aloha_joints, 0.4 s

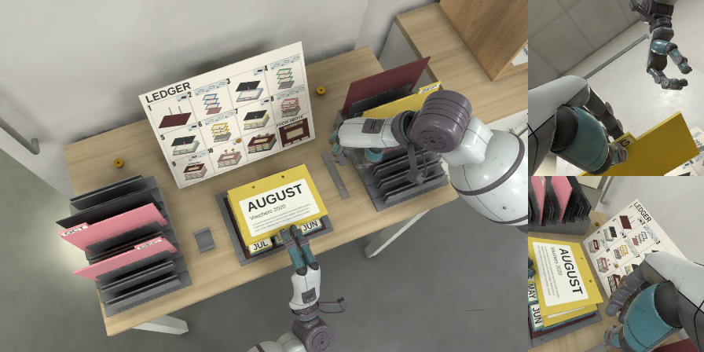R joints 100 41 -48 90 77 -82 -4, 835 -195 249, -1 -1 -100, 73 68 -1, 13, tips 22 41 153, 33 74 154, 9 74 154. L joints 68 30 -74 107 -82 -73 100, 749 -17 132, 100 -1 -1, -1 3 -100, 0, tips 23 -48 153, 31 -67 153, 5 -67 153. Torso joints 425. Base. Camera 539 124 1114, 35 -13 -93, -36 -93 -1
[1.186, 0.518, -1.297, 1.871, -1.438, -1.274, 1.743, 0.00, 0.023, -0.048, 0.153, 0.031, -0.067, 0.153, 0.005, -0.067, 0.153, 1.748, 0.723, -0.842, 1.564, 1.336, -1.438, -0.062, 0.11, 0.022, 0.041, 0.153, 0.033, 0.074, 0.154, 0.009, 0.074, 0.154, 0.425, 0.000, 0.000, 0.000]

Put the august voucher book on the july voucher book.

[1.195, 0.497, -1.292, 1.823, -1.426, -1.277, 1.758, 0.00, 0.027, -0.080, 0.140, 0.029, -0.050, 0.145, 0.006, -0.057, 0.148, 1.747, 0.723, -0.842, 1.564, 1.337, -1.438, -0.062, 0.11, 0.021, 0.041, 0.153, 0.033, 0.074, 0.154, 0.009, 0.073, 0.154, 0.425, 0.000, 0.000, 0.000]
